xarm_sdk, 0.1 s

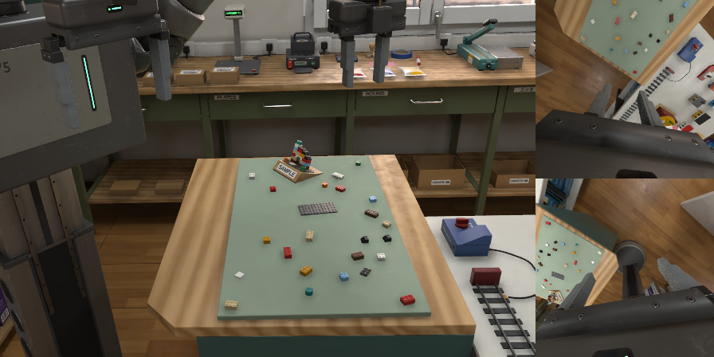R 455 -41 1362, 0 0 -100, 0 -100 0, 110. L 524 356 1313, 0 0 -100, 44 90 0, 46. Base. Camera 970 -316 1545, -63 63 -46, 72 70 -3
right.set_servo_cartesian([454.5, -40.9, 1362.0, -180.0, 0.0, 0.0])
right.set_gripper_position(850)
left.set_servo_cartesian([523.6, 355.7, 1313.0, -179.9, -0.1, 154.1])
left.set_gripper_position(354)
base.move(0.0, 0.0, 0.0)

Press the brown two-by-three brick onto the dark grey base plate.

right.set_servo_cartesian([455.0, -40.8, 1361.9, -180.0, 0.0, 0.0])
left.set_servo_cartesian([516.1, 368.9, 1249.6, -179.9, -0.1, 137.1])
left.set_gripper_position(219)
